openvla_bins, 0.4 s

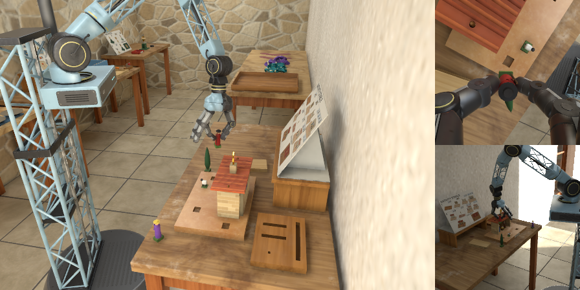R 2 -40 1329, -2 96 27, -96 6 -27, 16, tips 0 -22 175, 30 98 175, 0 18 178, -30 98 175. Camera 789, -2 -90 -45

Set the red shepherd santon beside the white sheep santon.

117 191 157 109 193 158 3 128 128 128 128 128 128 128 128 128 128 128 128
